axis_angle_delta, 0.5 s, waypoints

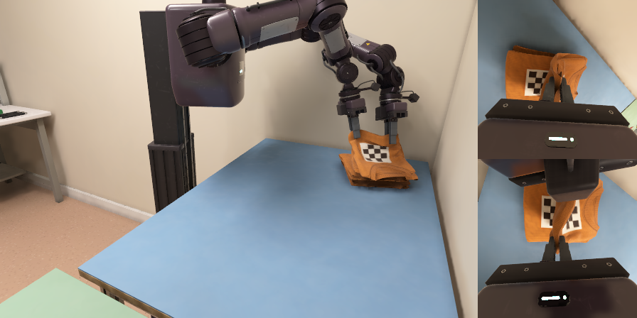R 523 77 138, 24 -14 -96, 20 -96 19, 7. L 636 64 124, 7 -34 -94, 20 -92 34, 10. Base. Camera 268 -934 431, -14 92 -37, 99 15 0

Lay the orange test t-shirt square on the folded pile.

right position: -0.1 0.4 -0.4; rotation: 0.99 -0.08 -0.14 0.7; gripper: 0.6
left position: 0.0 0.3 -0.3; rotation: 0.57 -0.80 -0.18 0.5; gripper: 0.5
